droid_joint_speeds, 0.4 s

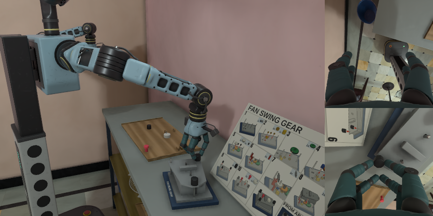R joints 26 94 -51 79 104 -68 155, 348 -595 97, -1 9 -100, -99 -12 0, 21, tips 19 -18 131, 19 19 131, -19 9 127, -19 -7 127. L joints 114 89 -95 129 -78 104 -48, 342 334 298, 0 0 -100, 0 -100 0, 112, tips 19 66 131, 19 -66 131, -19 -66 131, -19 66 131. Torso joints 742. Base. Camera -240 -1246 555, 54 78 -31, 82 -57 -1

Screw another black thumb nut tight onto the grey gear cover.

[0.00, -0.01, 0.02, -0.01, -0.10, -0.11, -1.47, 0.73, 0.000, -0.010, 0.000, 0.000, 0.007, 0.000, 0.000, 0.027, 0.008, 0.000, -0.033, 0.009, 0.00, 0.00, 0.00, 0.00, 0.00, 0.00, 0.00, 0.00, 0.000, 0.000, 0.000, 0.000, 0.000, 0.000, 0.000, 0.000, 0.000, 0.000, 0.000, 0.000, 0.000, 0.000, 0.000, 0.000]
